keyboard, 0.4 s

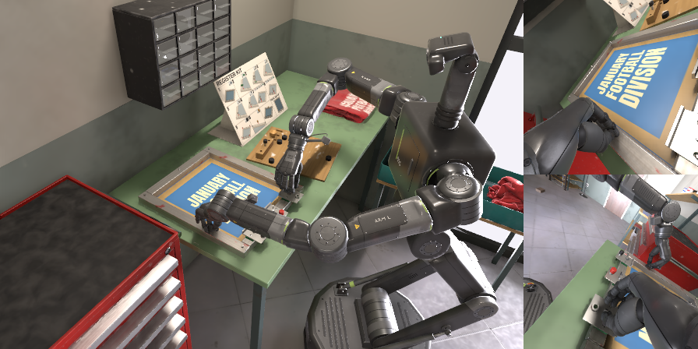R 156 900 1083, 12 99 -7, -51 0 -86, 14, tips 15 32 124, 21 60 125, 4 62 125, -13 62 122, -28 65 109. L -108 935 906, -2 100 1, 46 1 -89, 0, tips 13 -49 121, 21 -44 123, 5 -49 123, -12 -51 122, -28 -88 110. Base. Camera 975, 3 61 79, 100 -5 0

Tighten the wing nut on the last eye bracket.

R> f2 x7 thumb 0 -8 3 index 0 6 1 middle 0 2 1
